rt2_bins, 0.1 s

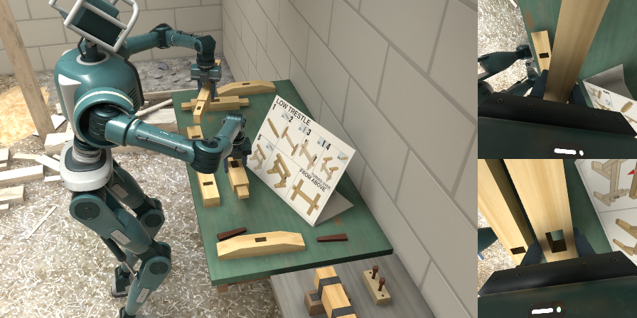R 459 -103 77, 0 4 -100, 100 0 0, 56. L 408 172 233, -1 -2 -100, 94 -35 0, 36. Base. Camera 168 -1491 1220, 17 77 -61, 98 -22 0

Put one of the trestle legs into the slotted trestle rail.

0 129 128 137 147 132 133 149 128 128 128 128 128 128 255 128 128 128
